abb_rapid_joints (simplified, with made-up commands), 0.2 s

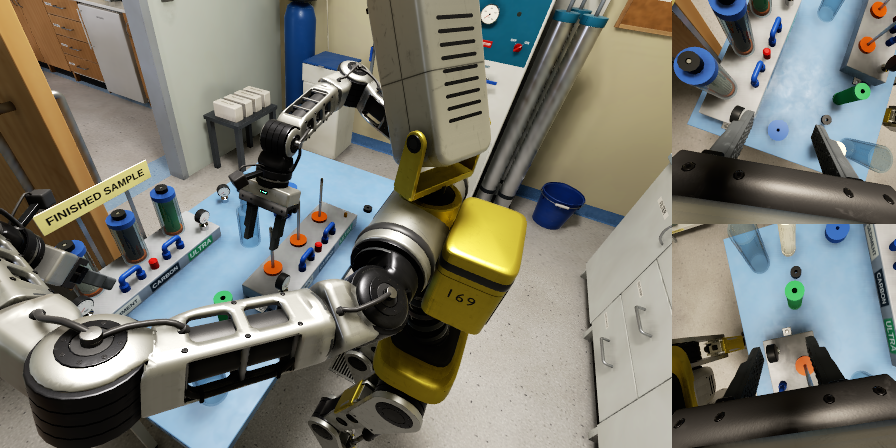R joints 110 13 -95 108 -73 62 3, 329 96 213, -1 38 -93, 100 2 0, 53. L joints 119 58 -122 71 -47 80 -73, 511 341 224, 8 -46 -88, -98 -17 0, 72. Torso joints 439. Base. Camera -17 498 717, 31 -69 -66, -88 -47 8
T_ROB_R: MoveAbsJ [109.7,13.1,-94.9,108.2,-72.6,61.9,2.6], v10, fine, tool0;
T_ROB_R: g_MoveTo 53.2;
T_ROB_L: MoveAbsJ [119.1,57.6,-121.6,71.2,-46.9,80.2,-73.4], v10, fine, tool0;
T_ROB_L: g_MoveTo 72.0;
Set_torso [439.3];
Set_base [0.0,0.0,0.0];

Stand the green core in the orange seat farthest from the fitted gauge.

T_ROB_R: MoveAbsJ [106.7,5.5,-96.8,99.8,-74.9,57.8,1.5], v300, fine, tool0;
T_ROB_L: MoveAbsJ [118.9,57.6,-121.6,71.2,-46.8,80.1,-73.5], v10, fine, tool0;
Set_torso [440.2];
Set_base [-0.1,0.0,0.0];
